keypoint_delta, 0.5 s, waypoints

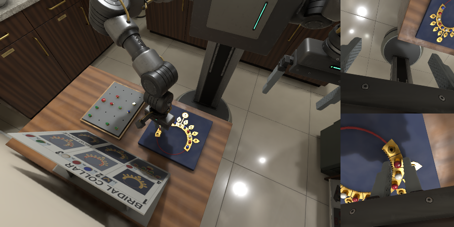R -25 633 315, 0 100 0, -81 0 59, 20. L 294 297 233, 0 100 0, -93 0 37, 110. Base. Camera 679, 2 85 52, 100 -3 0

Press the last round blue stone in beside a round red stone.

R443468534506501499491501501 L500500500
